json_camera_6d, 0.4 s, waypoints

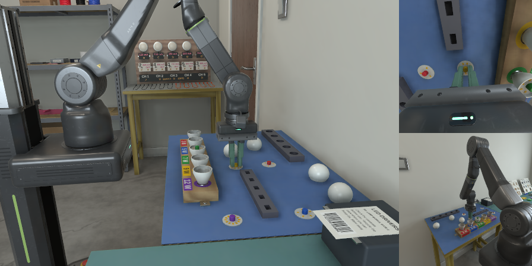R 108 86 862, 2 96 29, -100 5 -9, 11. Base. Camera 1148, -2 -96 -29
{"arm": {"position": [0.108, 0.086, 0.862], "rotation": [0.095, 0.282, -0.955, -0.995, 0.046, -0.085], "gripper": 0.011}, "base": [0.000, 0.000, 0.000]}

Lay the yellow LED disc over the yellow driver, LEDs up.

{"arm": {"position": [0.087, 0.044, 0.836], "rotation": [0.095, 0.282, -0.955, -0.995, 0.046, -0.085], "gripper": 0.008}, "base": [0.000, 0.000, 0.000]}
